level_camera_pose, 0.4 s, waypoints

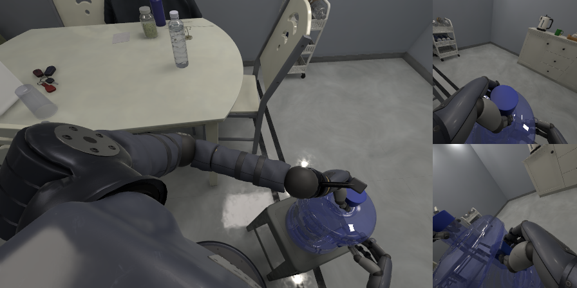R 410 652 102, -36 31 88, 92 0 38, 18, tips 10 32 123, 19 64 125, 5 65 126, -12 66 121, -28 61 109. L 371 542 181, 60 68 -42, -55 -3 -84, 44, tips 11 -22 123, 19 -79 125, 3 -83 125, -13 -82 122, -28 -77 109. Camera 1315, 0 83 56, 100 0 0
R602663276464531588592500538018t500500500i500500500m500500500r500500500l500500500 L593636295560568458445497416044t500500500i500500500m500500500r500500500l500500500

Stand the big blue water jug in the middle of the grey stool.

R602666275464531588592500538003t511542477i501477491m500485494r500495499l501500500 L592635297561567459445499417029t508459483i501525494m501516497r501506499
